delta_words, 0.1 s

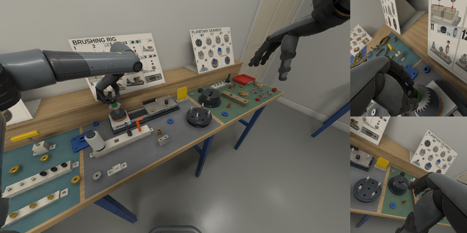R 291 134 376, 0 100 0, -17 0 99, 96, tips 17 -13 122, 29 106 123, 6 107 125, -18 107 121. L -309 320 481, 0 100 0, 91 0 40, 25, tips 17 -26 124, 25 -67 125, 6 -67 125, -13 -40 67. Base. Head 0 42. Camera 1342, 0 67 74, 100 0 0

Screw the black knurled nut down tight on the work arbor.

R left 1 near 1 L left 1 up 1 near 1 cw 11 close 4t500496499i499502500m500502499r500500499 B500500500 E500500
